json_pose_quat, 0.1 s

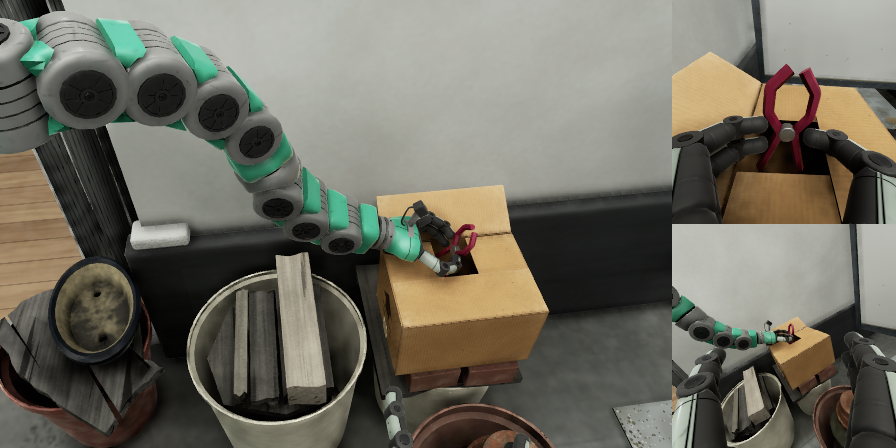R 653 -227 764, 60 80 -9, 75 -60 -29, 126, tips 0 -75 146, 12 74 147, -12 74 147. L 903 137 570, 88 -23 -40, -25 -97 0, 33, tips 0 27 130, 12 -23 130, -12 -23 130. Camera 425 -432 1373, 27 64 -72, 92 -38 0
{"right": {"position": [0.653, -0.227, 0.764], "rotation": [0.386, -0.702, -0.231, -0.552], "gripper": 0.126, "thumb": [0.000, -0.075, 0.146], "index": [0.012, 0.074, 0.147], "middle": [-0.012, 0.074, 0.147]}, "left": {"position": [0.903, 0.137, 0.570], "rotation": [0.071, 0.831, -0.105, 0.541], "gripper": 0.033, "thumb": [0.000, 0.027, 0.130], "index": [0.012, -0.023, 0.130], "middle": [-0.012, -0.023, 0.130]}}

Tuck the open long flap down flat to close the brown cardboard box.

{"right": {"position": [0.653, -0.227, 0.765]}, "left": {"gripper": 0.048, "thumb": [0.000, 0.035, 0.131], "index": [0.012, -0.033, 0.132], "middle": [-0.012, -0.033, 0.132]}}
